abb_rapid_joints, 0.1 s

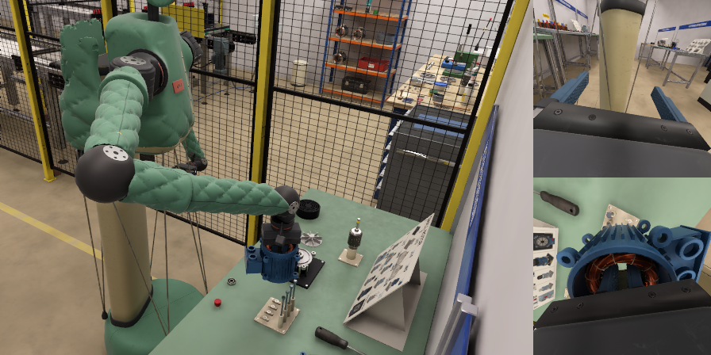R joints 81 74 -107 117 -105 68 -60, 600 -448 221, 1 0 -100, -96 -28 -1, 16. L joints -53 50 -14 98 122 -89 29, -27 353 -3, -38 -92 3, -92 37 -10, 110. Torso joints 910. Base. Camera 657 -1449 1036, -10 88 -47, 99 15 7
T_ROB_R: MoveAbsJ [81.4,74.4,-107.1,117.3,-104.8,68.1,-60.4], vmax, fine, tool0;
T_ROB_R: g_MoveTo 15.8;
T_ROB_L: MoveAbsJ [-52.7,50.0,-13.9,98.4,122.0,-88.7,28.8], vmax, fine, tool0;
T_ROB_L: g_MoveTo 110.0;
Set_torso [910.2];
Set_base [0.0,0.0,0.0];

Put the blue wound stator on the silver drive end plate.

T_ROB_R: MoveAbsJ [81.4,69.0,-107.3,117.5,-105.4,69.1,-47.0], vmax, fine, tool0;
T_ROB_R: g_MoveTo 55.8;
T_ROB_L: MoveAbsJ [-52.6,49.8,-14.0,98.2,121.9,-88.8,28.7], vmax, fine, tool0;
Set_torso [911.8];
